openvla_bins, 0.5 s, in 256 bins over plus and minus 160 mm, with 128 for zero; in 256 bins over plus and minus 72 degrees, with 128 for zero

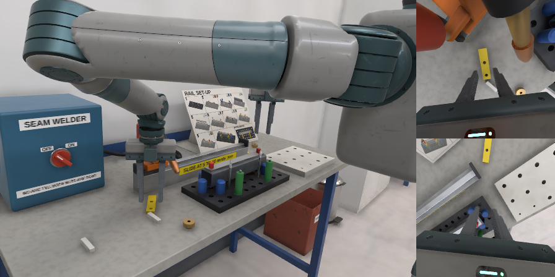R 211 -31 1158, -6 96 29, 100 5 7, 34. L -161 165 837, -6 96 28, 99 2 13, 42. Base. Camera 444, 6 -96 -28

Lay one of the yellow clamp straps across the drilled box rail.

128 128 128 128 128 128 69 127 143 134 128 128 128 83 128 128 128
